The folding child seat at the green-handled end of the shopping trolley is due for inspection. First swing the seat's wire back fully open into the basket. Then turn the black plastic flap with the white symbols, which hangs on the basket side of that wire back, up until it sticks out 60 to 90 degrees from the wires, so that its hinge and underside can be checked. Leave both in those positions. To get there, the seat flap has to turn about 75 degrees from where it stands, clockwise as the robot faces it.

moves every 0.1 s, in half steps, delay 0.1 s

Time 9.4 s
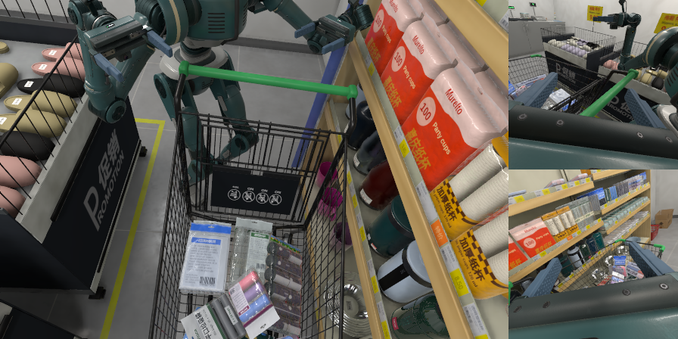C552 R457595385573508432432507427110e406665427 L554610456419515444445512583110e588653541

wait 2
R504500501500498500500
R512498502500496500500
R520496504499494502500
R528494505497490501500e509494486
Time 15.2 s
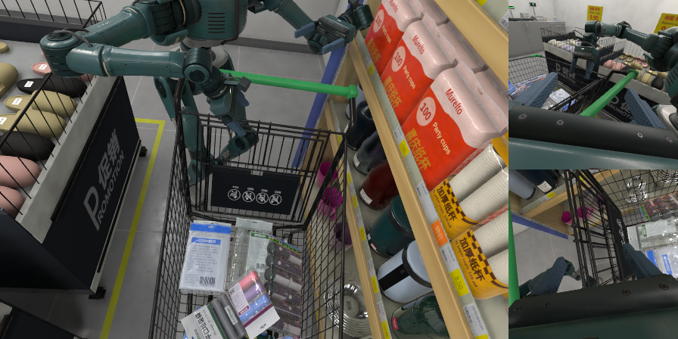C552 R510649408556582514494521402088e405607404 L554610456419515444445512583110e588653541

R500516506500500500460
R500518506500500500460
R500518506500502500460
R502518507502502501460
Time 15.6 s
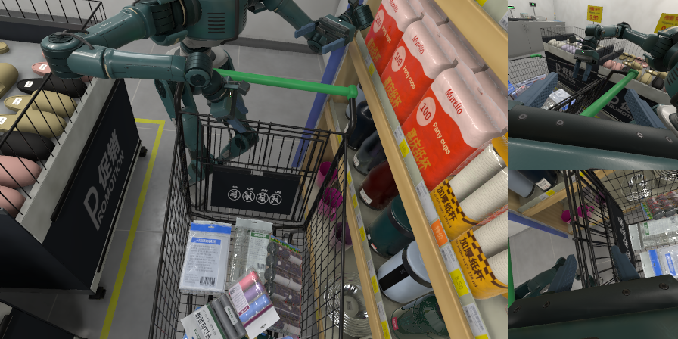C552 R511653409555582514494522403047e405608404 L554610456419515444445512583110e588653541

R502516507503500499467
R500516506
R500518506
R500518506
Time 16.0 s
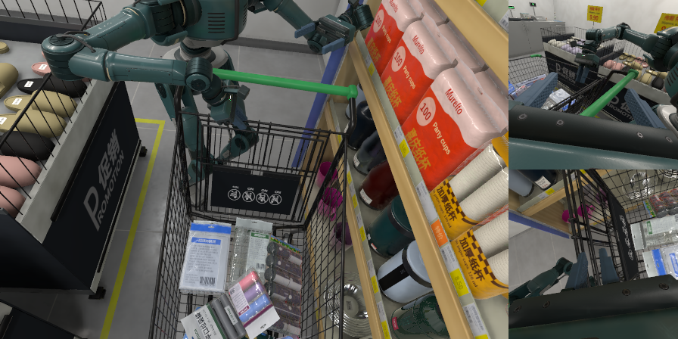C552 R511655411556582515494523403016e405609404 L554610456419515444445512583110e588653541

R500516506
R500516506502502501500
R500520506
R502522507
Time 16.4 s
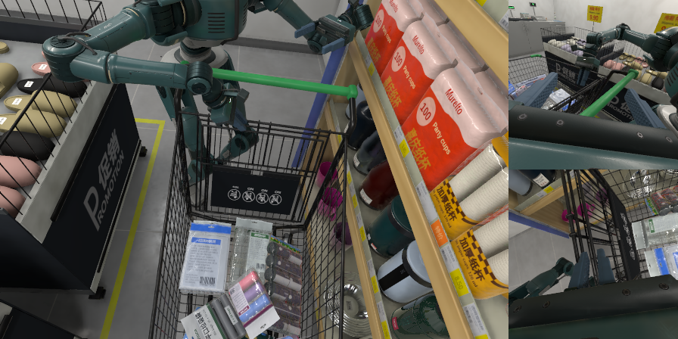C552 R511660412556582516493523403014e405610404 L554610456419515444445512583110e588653541

R500522506
R500524506
R501524504
R500520500
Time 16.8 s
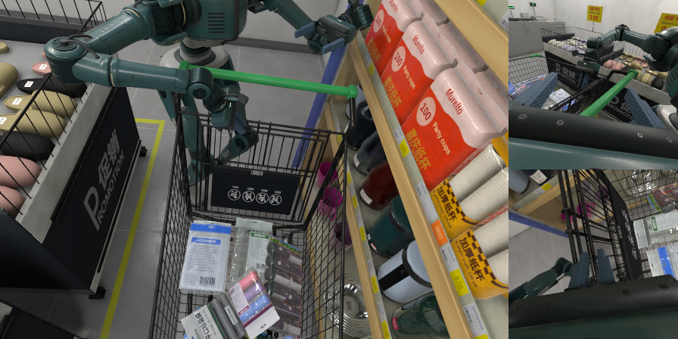C552 R511665413556582516493523403014e406611404 L554610456419515444445512583110e588653541

R500514494
R499506485
R496504465
R495504442496500501500
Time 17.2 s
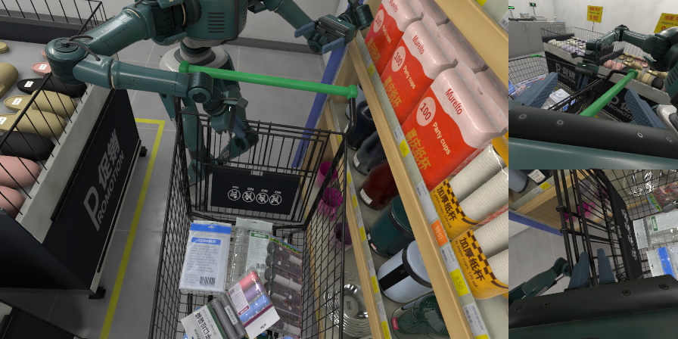C552 R511666410556581516493524403014e406612404 L554610456419515444445512583110e588653541

R494500420494500500500
R494496406491500501500
R492496393491500501500
R493500391491500501500e517494493
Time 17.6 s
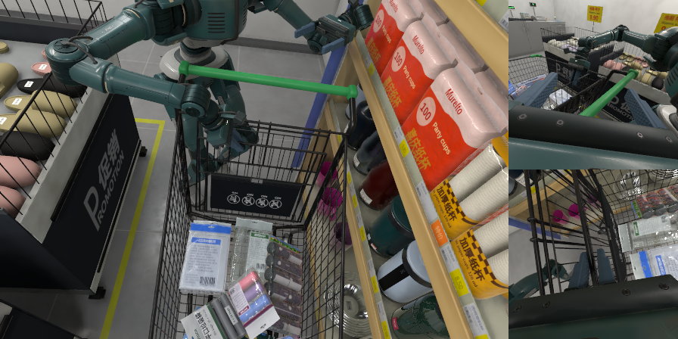C552 R510666395555582512493519402014e406612404 L554610456419515444445512583110e588653541

R493506391491500501500e521492492
R494512393489500501500
R493518397491502501500
R492520405492502499500
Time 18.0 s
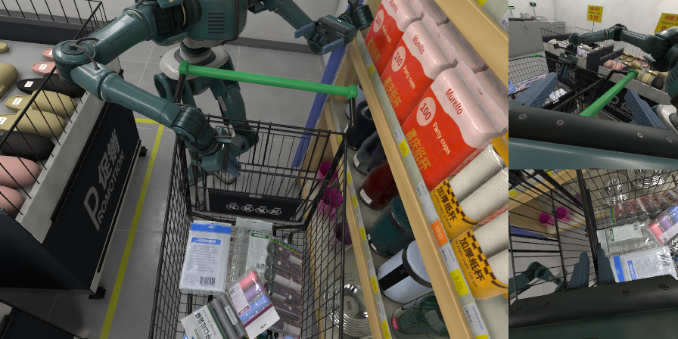C552 R508667372555583508494513401014e411611401 L554610456419515444445512583110e588653541

R494522418492500499500
R495522431494500500500
R497522442496500501500
R496518453
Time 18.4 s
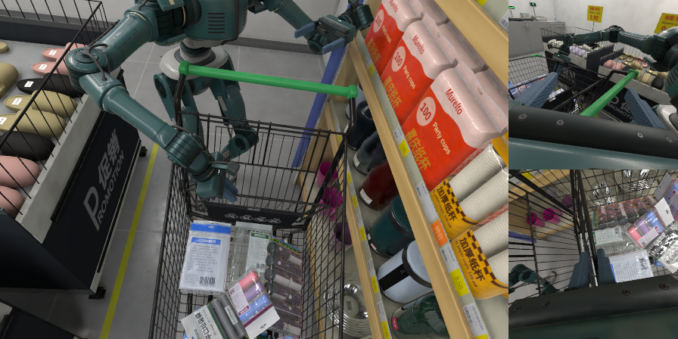C552 R507673354555584504493509401014e419614398 L554610456419515444445512583110e588653541

R499516464496502499500
R498512472
R499508485497500501500
hold
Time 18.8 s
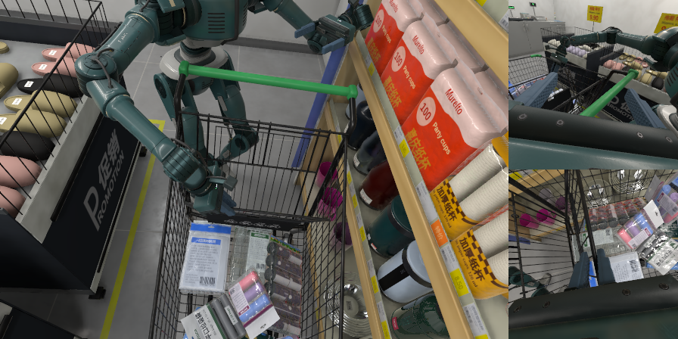C552 R506675348555583502493507401014e422615398 L554610456419515444445512583110e588653541

R501500498
hold
R500500500500500500507
R500488500
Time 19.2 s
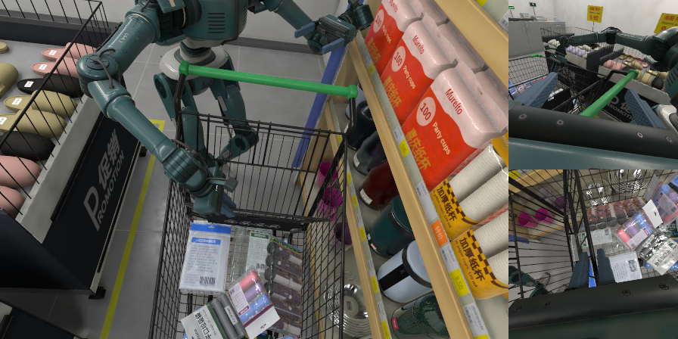C552 R506675348555584502493507400014e423615397 L554610456419515444445512583110e588653541

R500470500500500500517
R513454506505506485500
R530446518512516464510
R541446528519528447500
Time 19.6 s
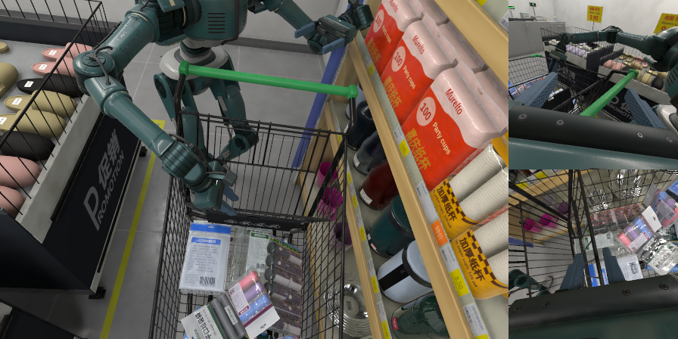C552 R509667349564577502489511401040e419615398 L554610456419515444445512583110e588653541

R547446532525536441509
R547452532530542440500
R543456529535546444509
R536464526541548450500
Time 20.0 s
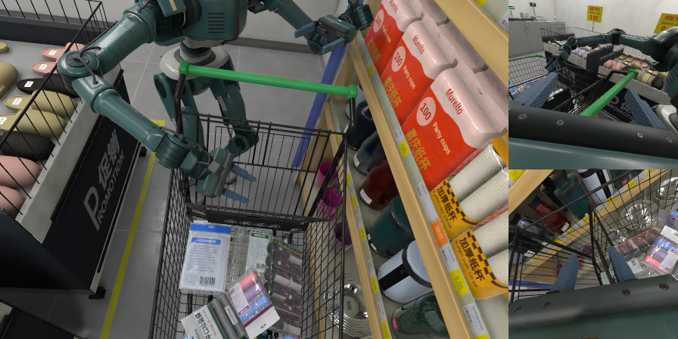C552 R519657356588546491471539412058e409618402 L554610456419515444445512583110e588653541

R531472522545550458509
R526484519541546469500
R520492517534538479500
R515496513530530486500
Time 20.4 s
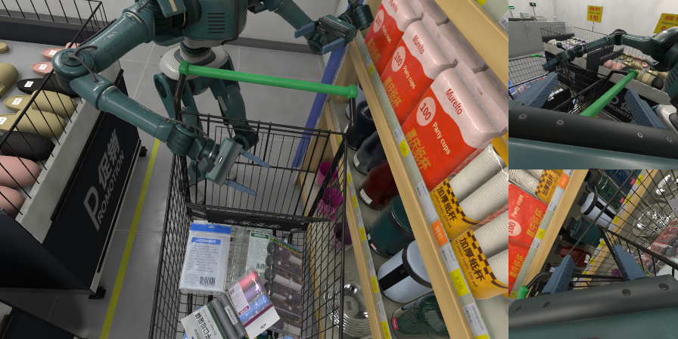C552 R524653359592530474460567437067e407618403 L554610456419515444445512583110e588653541

R510500509526528490510e519454493
R511508512531534495500e528456490
R511520518539540502500e542444488
R510528522546546508510e557438487
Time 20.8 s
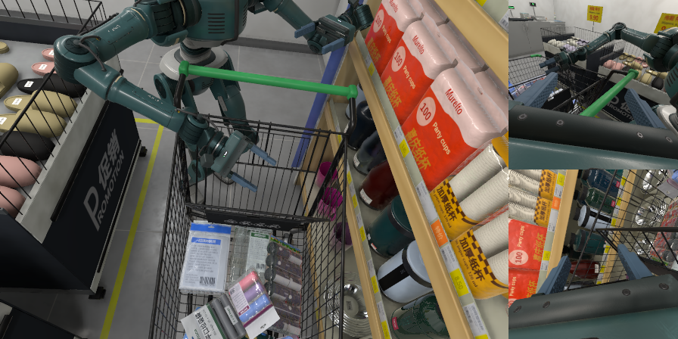C552 R526654362586532460453580464077e411608401 L554610456419515444445512583110e588653541

R507542525546550519500e575434488
R503552530545552531510e585442489
R499560537541552542500e593466490
R492564544538550552508e598494489
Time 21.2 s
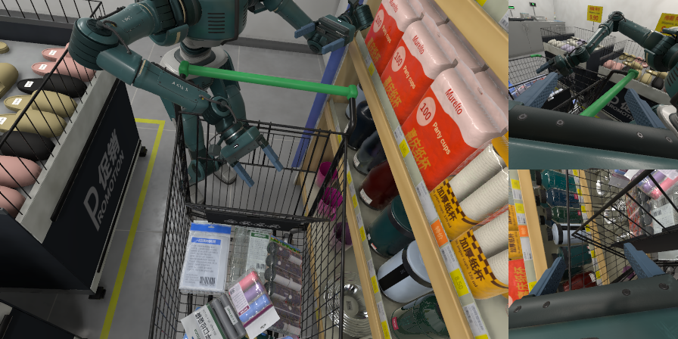C552 R527663368561559447435576509095e425596399 L554610456419515444445512583110e588653541

R487564546534548559500e606520490
R484562543529544560504e609530495
R484574524522536551500e604534502
R485582500514526540500e586534506
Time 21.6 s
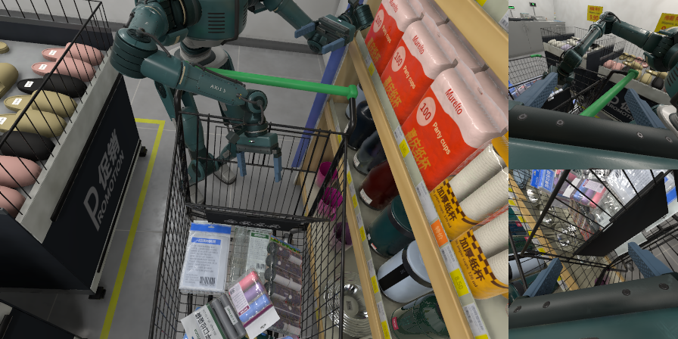C552 R525676376514586451421539546107e446597397 L554610456419515444445512583110e588653541

R490586474507516523500e555540505
R494578460e531544501
R495564463e513536500
R498546472
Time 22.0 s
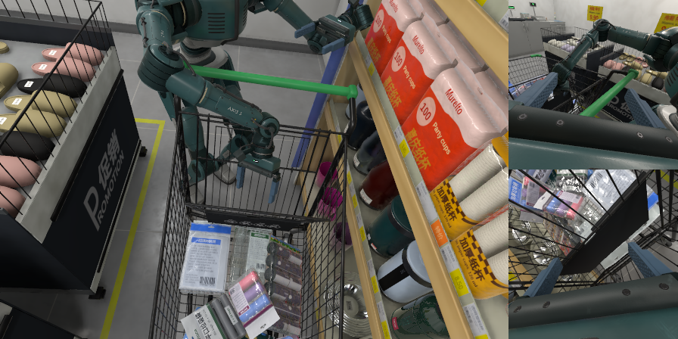C552 R523693371496589455421525556107e459606398 L554610456419515444445512583110e588653541

R500522485
R500506494500500500500
hold
hold
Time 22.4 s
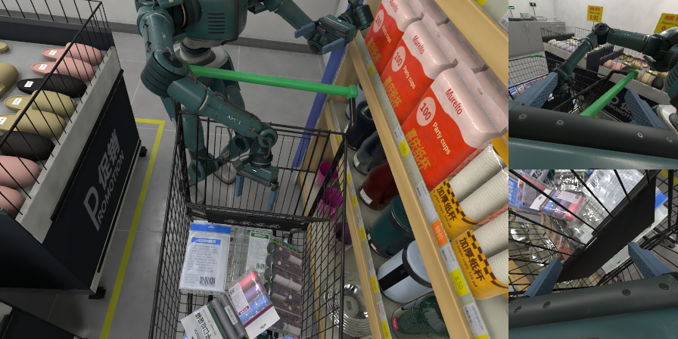C552 R522697368496589455421525556107e460609398 L554610456419515444445512583110e588653541

R505508491
R507516483501500498500
R506522481
R503526484
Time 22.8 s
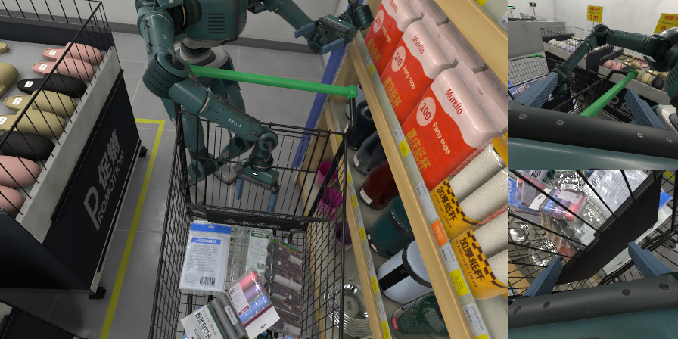C552 R523699366497589455421525556107e461611398 L554610456419515444445512583110e588653541

R500530485498500499500
R499530485e502534501
R497530484e502534501
R497530484e501526503
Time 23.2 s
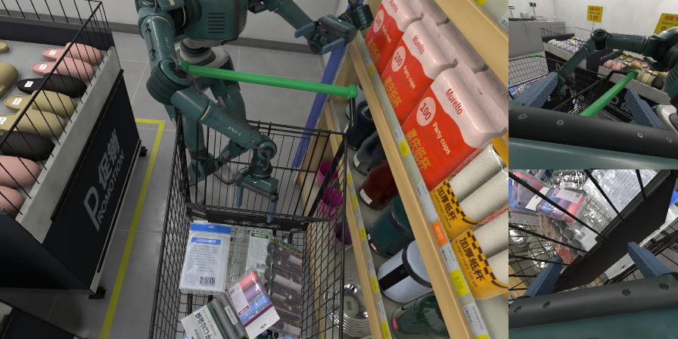C552 R523705363497589454421526556107e463616398 L554610456419515444445512583110e588653541

R500530487498500499500
R501526492497500501500
R500512506495496503500
R502496521495494503500
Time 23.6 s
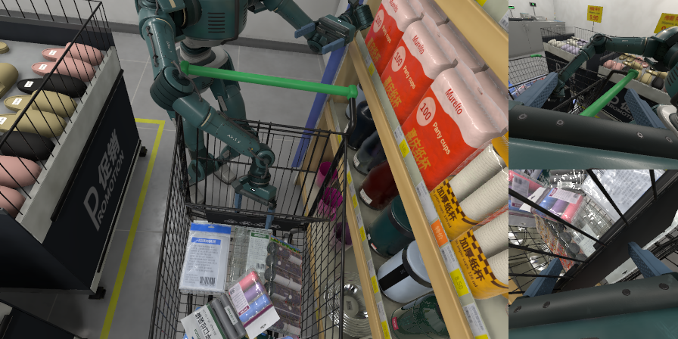C552 R523711361496588453421526555107e464621399 L554610456419515444445512583110e588653541

R500486534492492504500
R501482538492490504500
R502484540494488505500
R502486539494488505500
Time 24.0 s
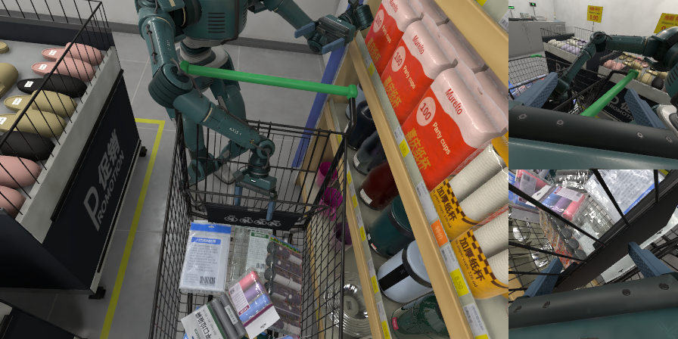C552 R523708367498586448417528549108e463618399 L554610456419515444445512583110e588653541

R502490532495486503500
R502492526496486501500
R501496515e492502498
hold
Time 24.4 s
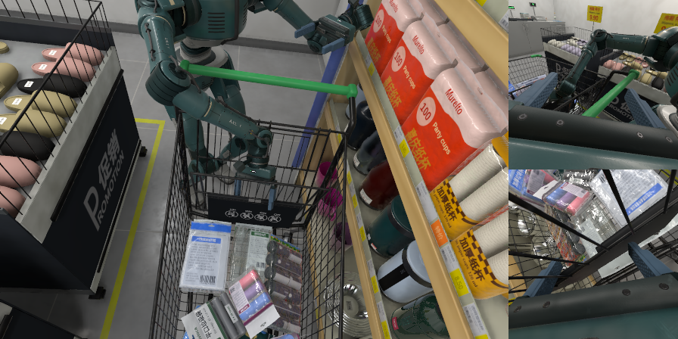C552 R524705373502583445413529541107e462616398 L554610456419515444445512583110e588653541

R501500503501498503500
hold
hold
R502500507500496500500
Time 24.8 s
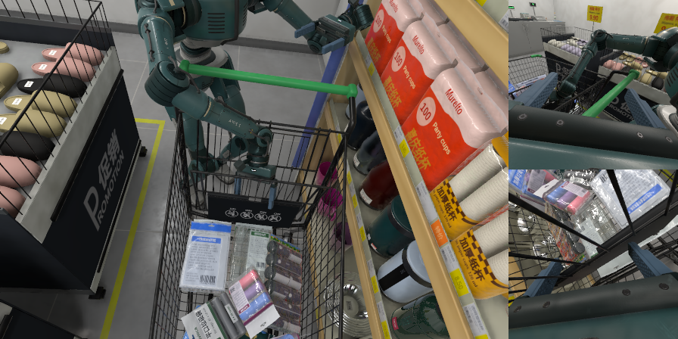C552 R524705373501583445413528541107e462617398 L554610456419515444445512583110e588653541

R502498513498494499500
R503498516497492501500
R504498514496490501500
R505500512496488499500
